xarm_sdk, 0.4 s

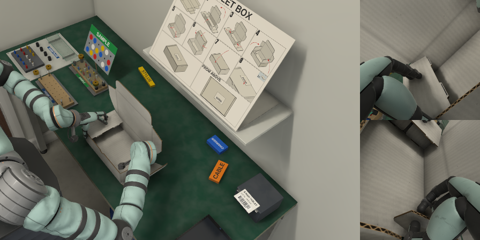R 469 -88 26, 7 -3 -100, 46 89 0, 8, tips 13 23 90, 15 50 91, 6 37 49. L 402 104 62, 21 1 -98, -98 -6 -21, 81, tips 11 8 104, 18 -84 106, 5 -94 102. Base. Camera 11 -763 1216, 45 47 -76, 77 -63 6
right.set_servo_cartesian([468.6, -88.3, 26.1, 179.7, 4.4, 152.4])
right.set_gripper_position(89)
right.move_thumb(13.4, 22.6, 90.1)
right.move_index(15.1, 50.0, 91.2)
right.move_middle(5.9, 37.3, 49.1)
left.set_servo_cartesian([401.5, 103.8, 62.4, -167.9, 0.1, -86.2])
left.set_gripper_position(850)
left.move_thumb(11.4, 8.0, 103.9)
left.move_index(17.9, -83.8, 106.0)
left.move_middle(4.8, -93.5, 102.4)
base.move(0.0, 0.0, 0.0)

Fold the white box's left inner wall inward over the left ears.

right.set_servo_cartesian([470.1, -89.7, 40.1, 179.6, 3.9, 152.7])
right.set_gripper_position(267)
right.move_thumb(12.6, 9.7, 90.3)
right.move_index(13.2, 63.8, 91.3)
right.move_middle(4.8, 37.3, 63.6)
left.set_servo_cartesian([403.2, 105.8, 54.2, -169.6, -0.2, -85.8])
left.set_gripper_position(727)
left.move_thumb(12.7, 7.2, 104.5)
left.move_index(17.9, -83.2, 105.6)
left.move_middle(3.7, -85.5, 105.4)
base.move(-0.1, 0.1, 0.0)
